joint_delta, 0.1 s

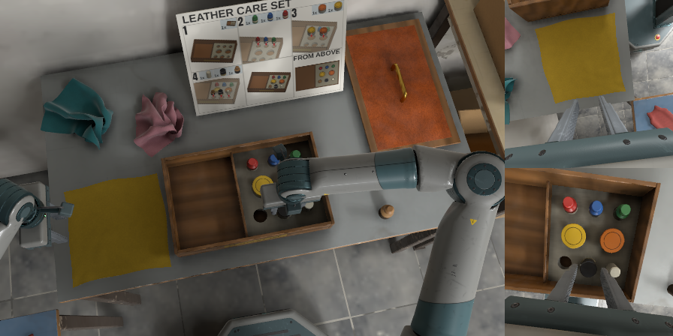R joints 111 28 -104 115 -75 79 -97, 514 -89 72, 0 0 -100, 0 -100 0, 51. L joints 109 67 -94 104 101 -101 -52, 539 446 128, 0 0 -100, -100 0 0, 45. Torso joints 518. Base. Camera 265 48 1264, 29 -6 -95, -17 -99 1

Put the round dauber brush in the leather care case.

R536534515504540531471500 L501499500500501499501500 T499
